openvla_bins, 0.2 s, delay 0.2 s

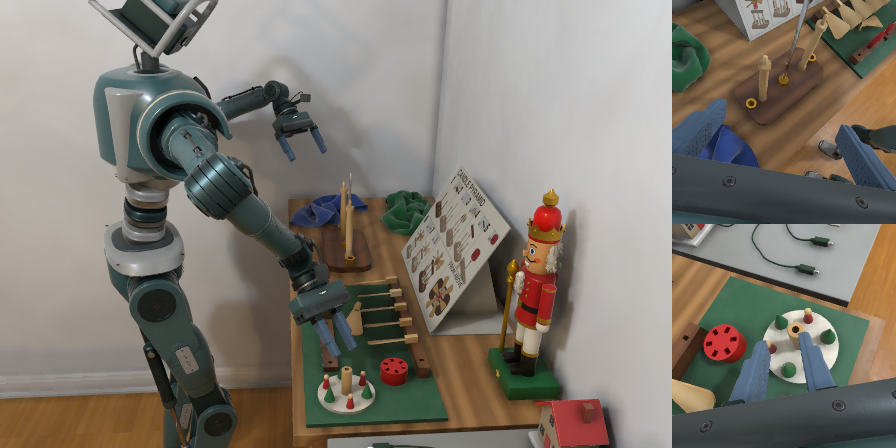R 12 234 1153, 46 86 -24, -77 24 -59, 30. L -83 -208 1762, 45 88 -16, -73 26 -63, 110. Base. Camera 773, 1 -92 -40

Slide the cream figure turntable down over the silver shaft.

128 129 128 128 128 128 83 128 128 128 128 128 128 255 128 128 128
